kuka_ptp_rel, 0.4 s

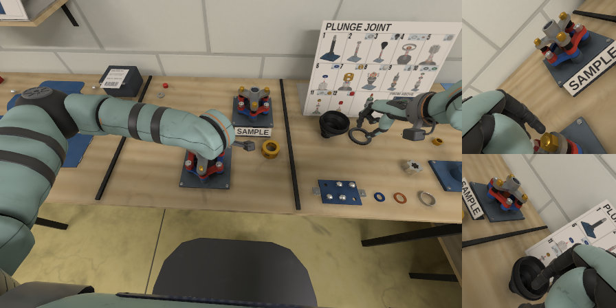R joints 80 101 -83 125 86 -43 45, 460 -324 162, 0 0 -100, 94 34 0, 12, tips 13 22 105, 13 57 105, 5 37 62. L joints 78 41 -77 123 80 -120 148, 438 58 96, 0 0 -100, -99 -17 0, 16, tips 13 -19 104, 13 -59 105, 5 -36 62. Torso joints 232. Base. Camera 139 3 541, 52 4 -86, 6 -100 -1

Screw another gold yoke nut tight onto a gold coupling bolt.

R: PTP_REL {A1 0.01, A2 -0.01, A3 0.00, A4 0.02, A5 -0.02, A6 -0.03, A7 0.05}
R: GRIP(11.5)
L: PTP_REL {A1 0.56, A2 -0.79, A3 -0.67, A4 -0.71, A5 1.52, A6 -1.66, A7 3.29}
L: GRIP(15.1)
L: SET_thumb({thumb_x -0.3, thumb_y -1.3, thumb_z -0.4})
